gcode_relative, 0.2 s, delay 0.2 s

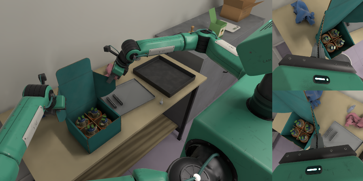R 676 17 257, 36 34 -87, 66 -75 -1, 3. L 663 301 256, 39 -31 -87, -60 -80 2, 3. Base. Camera 31 467 906, 52 -52 -68, -68 -74 4

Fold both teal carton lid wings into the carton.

T1 G91 G1 X-0.9 Y1.8 Z0.1 A-0.2 B0.1 C-1.0 S5.2
T2 G91 G1 X-0.6 Y-1.9 Z0.3 A0.1 B-0.4 C1.6 S5.6
